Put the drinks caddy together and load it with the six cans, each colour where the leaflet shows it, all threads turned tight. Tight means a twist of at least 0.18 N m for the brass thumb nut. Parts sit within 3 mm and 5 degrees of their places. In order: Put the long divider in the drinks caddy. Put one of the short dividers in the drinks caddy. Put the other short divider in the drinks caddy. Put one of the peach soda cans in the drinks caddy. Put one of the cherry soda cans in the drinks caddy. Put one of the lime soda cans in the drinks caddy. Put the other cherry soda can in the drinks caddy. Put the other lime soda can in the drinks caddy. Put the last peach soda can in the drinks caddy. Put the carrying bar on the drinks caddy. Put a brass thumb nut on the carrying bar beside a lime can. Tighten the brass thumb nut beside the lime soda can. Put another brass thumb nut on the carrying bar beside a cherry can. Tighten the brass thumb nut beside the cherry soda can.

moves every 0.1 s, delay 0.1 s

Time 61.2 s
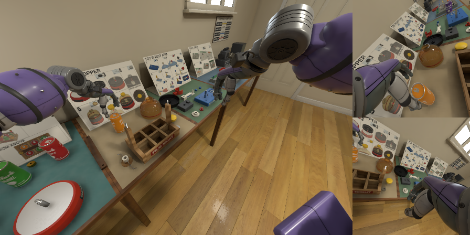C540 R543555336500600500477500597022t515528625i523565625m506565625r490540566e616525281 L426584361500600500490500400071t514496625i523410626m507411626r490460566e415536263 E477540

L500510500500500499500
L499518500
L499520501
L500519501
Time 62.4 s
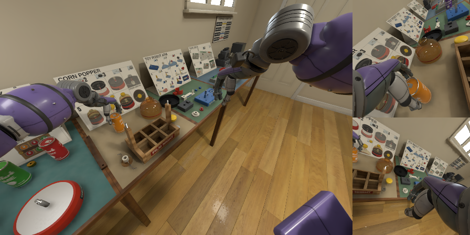C540 R543555336500600500478500598022t515528625i523565625m506565625r490540566e616525281 L425595361500600500490500400068t515495625i523412626m507413626r490460566e416542263 E477540

Lt500497500i500504500m500505500
Lt500497500m500505500
Li500504500m500505500
Lt500497500i500504500m500505500
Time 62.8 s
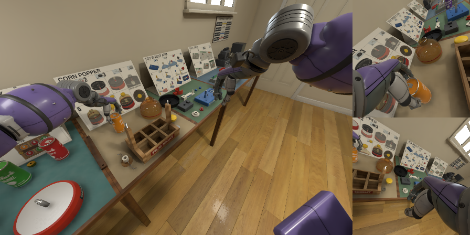C540 R543555336500600500478500598022t515528625i523565625m506565625r490540566e616525281 L425595361500600500490500400059t515492625i523416626m506419626r490460566e416542263 E477540

Lt500497500i500504500m500506500
Lt500496500i500504500m500500499
Lt500496500i500505500m500498500
Lt500496500i500505500
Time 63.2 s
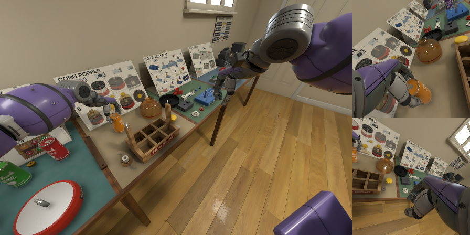C540 R543555336500600500478500598022t515528625i523565625m506565625r490540566e616525281 L425595361500600500490500400052t515488625i523421626m507422625r490460566e416542263 E477540

Lt500496500i500506500
Lt500499500i500501500m500501500
Lt500492499i500504499m500505499r500500499
Lt501485498i499507498m500508498r500500497
Lt501482497i499510498m500508498
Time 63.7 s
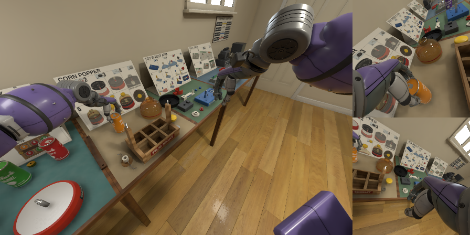C540 R543555336500600500478500598022t515528625i523565625m506565625r490540566e616525281 L425595361500600500490500400048t515486625i524423626m507423625r490460565e416542263 E477540

L500493500r500500497e499493500
L500482500t501482497i499511498m499509498r500500497e497487498
L500475500
L500475500r500500497
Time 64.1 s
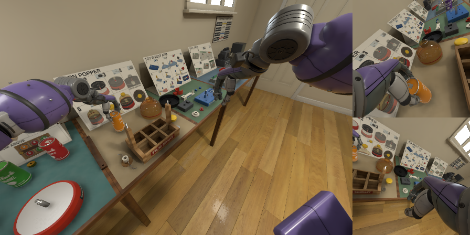C540 R543555336500600500478500598022t515528625i523565625m506565625r490540566e616525281 L425593361500600500490500400046t515485624i524423625m506423625r490460562e416540263 E477540

L500483500
L500492500i499511499m500508498r500499497
hold
hold
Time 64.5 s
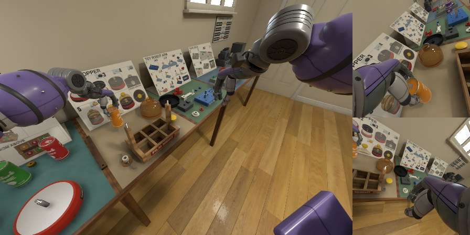C540 R543555336500600500478500598022t515528625i523565625m506565625r490540566e616525281 L425586361500600500490500400046t515485625i524424625m506424625r490459558e415536263 E477540

L500498499500501500500r500499499
L503490497500504500500
L508483494500509500500
L518481487500513500500t502482497r500499499
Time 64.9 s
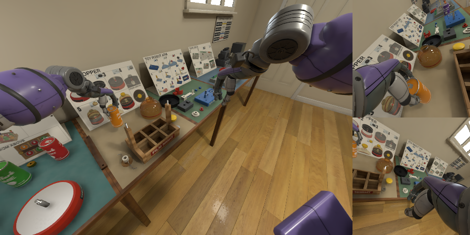C540 R543555336500600500478500598022t515528625i523565625m506565625r490540566e616525281 L426583360500600500486500401046t515485625i524424626m506424625r490458557e415536263 E477540

L527484480500516500500
L532490475500518500500
L534495474500519501500e488499489
L536498474499519500500e492499493
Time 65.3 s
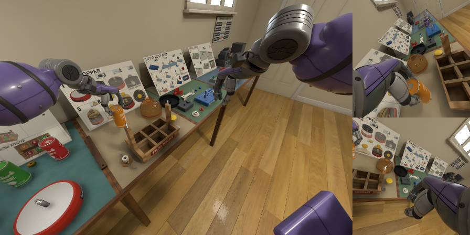C540 R543555336500600500478500598022t515528625i523565625m506565625r490540566e616525281 L438578352499600500463500407046t516485625i524424626m506424625r490457556e410535259 E477540

L535499474499518500500e494501494
L534501474499518500500e495504494
L531501476500517500500e497503497
L523504483500512500500
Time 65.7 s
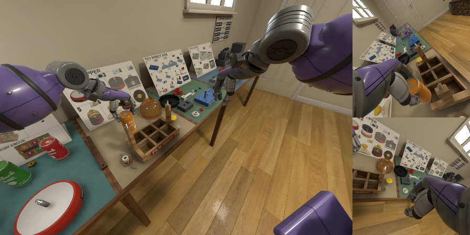C540 R543556336500600500478500598022t515528625i523565625m506565625r490540566e616525281 L452578341498600500440499420046t516485625i524424626m506424625r490457556e406535256 E477540

L514506490500507500500
L505505496
hold
hold
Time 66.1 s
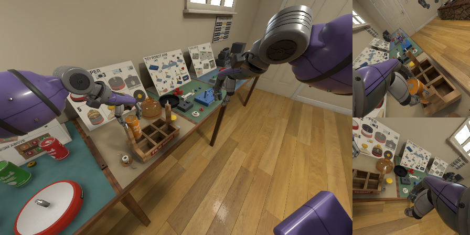C540 R543556336500600500478500598022t515528625i523565625m506565625r490540566e616525281 L457580337498600501433499426046t516485625i524424626m506424625r490457556e406537255 E477540

hold
L500502501499501499500
L501506502498501499500
L501508501t500482497i499511498
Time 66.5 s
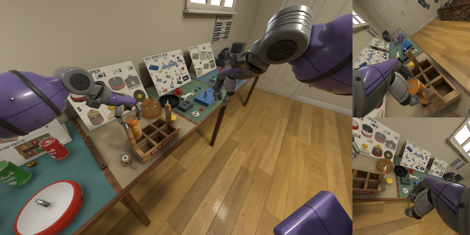C540 R543556336500600500478500598022t515528625i523565625m506565625r490540566e616525281 L457581337499600500432499426046t516485625i524424626m506424625r490457556e406537256 E477540

L501509500
L500512500
L500516500
L500519500
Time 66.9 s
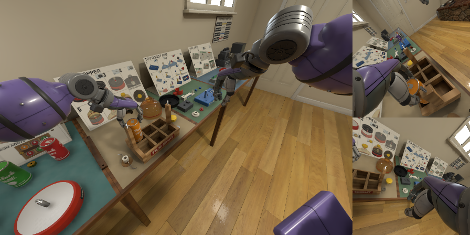C540 R543556336500600500478500598022t515528625i523565625m506565625r490540566e616525281 L457585338499600499432499426046t515485625i524424626m506424625r490457556e407539256 E477540

L500520500
L500516500
L500510500
L500504500
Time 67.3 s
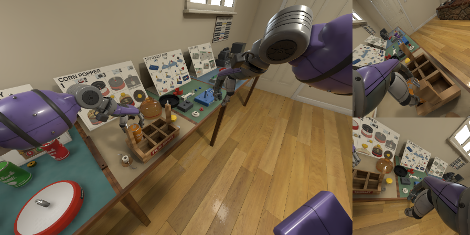C540 R543556336500600500478500598022t515528625i523565625m506565625r490540566e616525281 L457593337499600499432499426046t515485625i524424626m506424625r490457556e407544256 E477540

hold
hold
E508500
E530502
E562504
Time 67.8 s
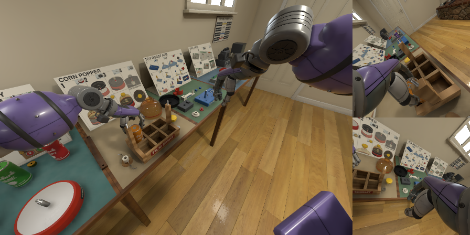C540 R544556336500600500478500598022t515528625i523565625m506565625r490540566e616525280 L458594338499600499432499427046t515485625i524424626m506424625r490457556e408544256 E477540

E596507
E621509
E634510
E630509
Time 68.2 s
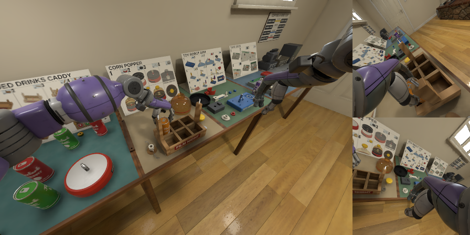C542 R578555317500600500512500599022t515528625i523565625m506565625r490540566e628525240 L497593347499600499412499453046t515485625i524424626m506424625r490457556e423544286 E497542

E611508
E580505
hold
hold
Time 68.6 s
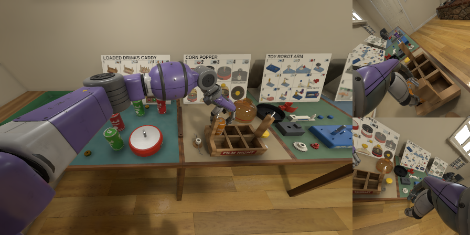C544 R612554271500600500558500582022t515528625i523565625m506565625r490540566e620524180 L556592335499600500400499501046t515485625i524424626m506424625r490457556e462543318 E525544

hold
hold
hold
Lt502482497m501507499
hold
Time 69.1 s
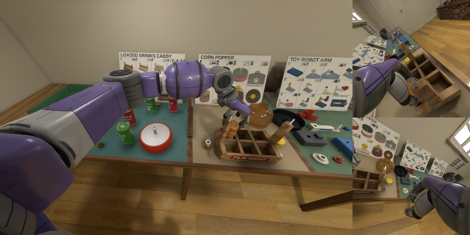C544 R615554263500600500563500578022t515528625i523565625m506565625r490540566e616524172 L563592332499600500400499508046t515485625i524424626m506424625r490457556e468543320 E529544

L500500500t501490499i499506499m500504499
Lt500499500i500501500m499501500
Lt500501500i500499500m499499500
Lt500501500i500498500m500498500
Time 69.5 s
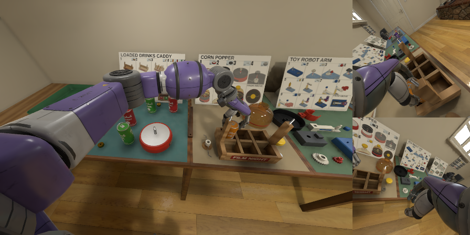C544 R615554263500600500563500578022t515528625i523565625m506565625r490540566e616524172 L563592332499600500400499508048t515486625i524423626m506423626r490457556e468543320 E529544

Lt500501500i500498500m500498500
Lt500502500i500498500m500497500
Lt500506500i500493500m500494500r500501503
Lt500504500i500494500r500501505
Lr500501506
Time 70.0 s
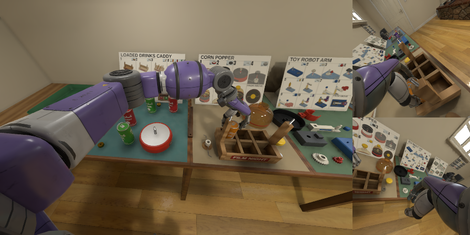C544 R615554263500600500563500578022t515528625i523565625m506565625r490540566e616524172 L563592332499600500400499508055t515489625i524419626m506419626r490458556e468543320 E529544

Lr500501506
L500494500r500501505
L500481500e499488502
L494470503e494482503
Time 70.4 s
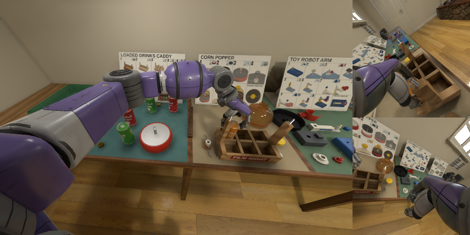C544 R615554263500600500563500578022t515528625i523565625m506565625r490540566e616524172 L563591332499600500400499508061t515492625i524415626m506416626r490459564e468543320 E529544

L482466507
L468472512500497500500
L455485515499490500500
L448496515499485500500t500504500i500495500m500495500
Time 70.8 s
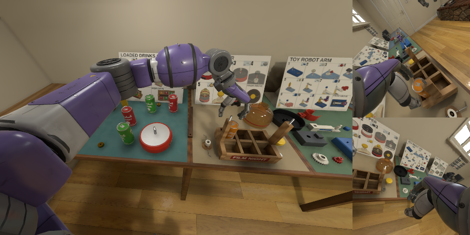C544 R615554263500600500563500578022t515528625i523565625m506565625r490540566e616524172 L556579334499600500400499506061t515492625i524415626m506416626r490459565e461536322 E529544

L446499512500483500500r500500501e446495494
L445499510500483500500t500504500e446494490
L443499509499483500500m500498500e447494486
L445499508499483500500
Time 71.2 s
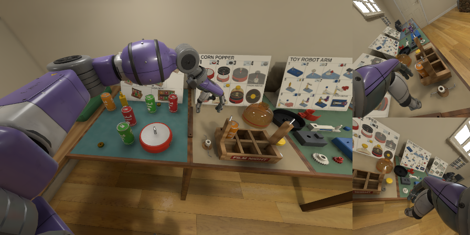C544 R615554263500600500563500578022t515528625i523565625m506565625r490540566e616524172 L533577340500600500402500482070t515495625i524411626m506411626r490459566e438534319 E529544

L444497508500483500500
L444496508500484501500
L444495507500484501500
L444494507499483500500
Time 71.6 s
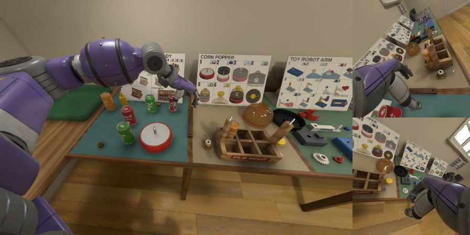C544 R615554263500600500563500578022t515528625i523565625m506565625r490540566e616524172 L510576343500600500409500459071t515496625i524410626m506410626r490459566e417533310 E529544

L444492507499483500500
L444491508500483500500
L445492508500484501500
L445493509500483501500
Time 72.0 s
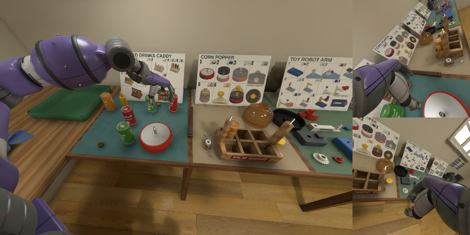C544 R615554263500600500563500578022t515528625i523565625m506565625r490540566e616524172 L486573346501600500422500438071t515496625i524410626m506410626r490459566e401531297 E529544

L444494511500483500500
L445497512500483500500
L447501513500483500500
L449510516500484501500
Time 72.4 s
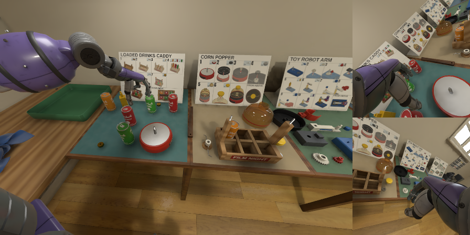C544 R615554263500600500563500578022t515528625i523565625m506565625r490540566e616524172 L462570350501600500440500420071t515496625i524410626m506410626r490459566e391529283 E529544

L455521518500490501500e493502487
L468528517500495500500
L482528511
L492521504
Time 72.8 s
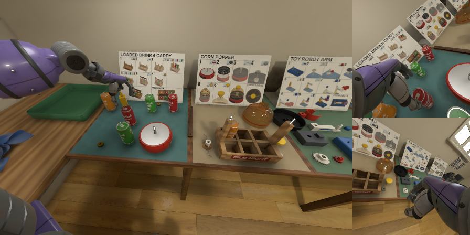C544 R615553263500600500563500578022t515528625i523565625m506565625r490540566e616524172 L444577357501600500453500412071t515496625i524410626m506410626r490459566e387528277 E529544

L498510501
hold
hold
hold
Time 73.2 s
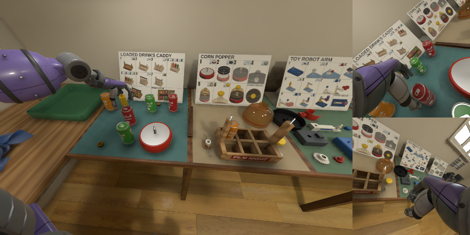C544 R615553263500600500563500578022t515528625i523565625m506565625r490540566e616524172 L442583358501600500454500411071t515496625i524410626m506410626r490459566e387528277 E529544

L501508499
L501517499500501501500
L500520499
L500519500
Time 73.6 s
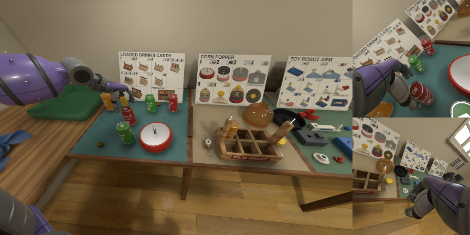C544 R615553263500600500563500578022t515528625i523565625m506565625r490540566e616524172 L442587358500600500453500412071t515496625i524410626m506410626r490459566e387528277 E529544

L500516500
L500512499
L500506500
L500502500
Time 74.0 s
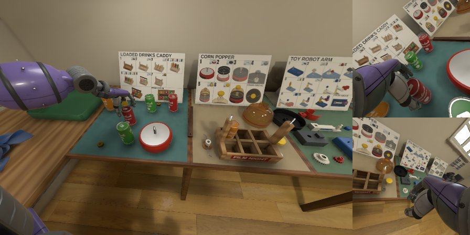C544 R615553263500600500563500578022t515528625i523565625m506565625r490540566e616524172 L442593358500600500453499412071t515496625i524410626m506410626r490459566e388529278 E529544

hold
Lt500499500i500501500m500503500
Lt500496500i500503500m500505500
hold
Lt500496500i500504500m500505500
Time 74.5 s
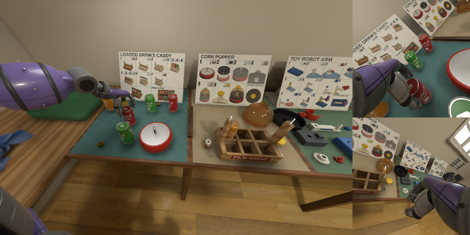C544 R615553263500600500563500578022t515528625i523565625m506565625r490540566e616524172 L442593358500600500453500412066t515494625i524412626m506414626r490459566e388529278 E529544

Lt500497500i500504500m500505500
Lt500497500i500504500m500505500
Lt500497500i500504500m500505500
Lt500496500i500504500m500505500
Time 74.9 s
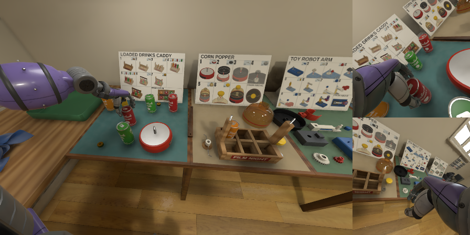C544 R615553263500600500563500578022t515528625i523565625m506565625r490540566e616524172 L442593358500600500453500412057t515490625i524417626m506419626r490459566e388529278 E529544

Li500505500m500506500
Lt500496500i500505500m500501500
Lt500496500i500505500
Lt500501500i500506500
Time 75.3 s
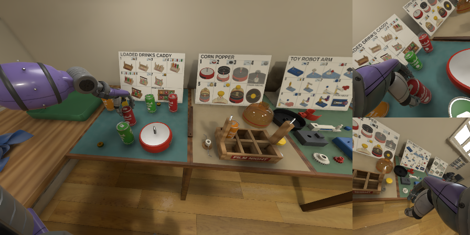C544 R615553263500600500563500578022t515528625i523565625m506565625r490540566e616524172 L442593358500600500453500412050t515487625i524422626m506423626r490459566e388529278 E529544

Lt500498499i500502499m500504499
Lt500490499i499505499m500507499r500500498
Lt501482498i499506499m500509498r500500497
Lt501481498i499508499
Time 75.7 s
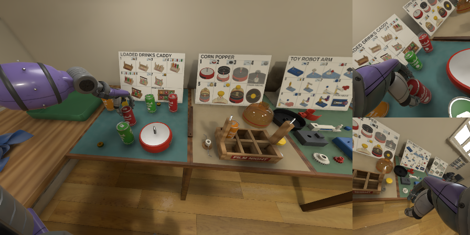C544 R615553263500600500563500578022t515528625i523565625m506565625r490540566e616524172 L442593358500600500453500412047t515486624i524424625m506424625r490459565e388529278 E529544

L500498500t501481497i499510498m500510497r500500497
L500489500r500500497
L500479500
L500475500i499509499r500500497
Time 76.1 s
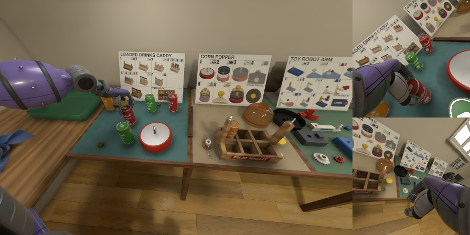C544 R615553263500600500563500578022t515528625i523565625m506565625r490540566e616524172 L442591358500600500453500412046t515485625i524425625m506425625r490459561e388529278 E529544

L501477500
L500487500
L500495500r500499497
hold
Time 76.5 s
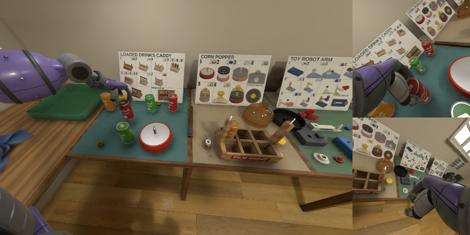C544 R615553263500600500563500578022t515528625i523565625m506565625r490540566e616524172 L442584358500600500453500412046t515485624i524424625m506425625r490459559e387528277 E529544

hold
L501485501r500499499
L503470502
L508457504
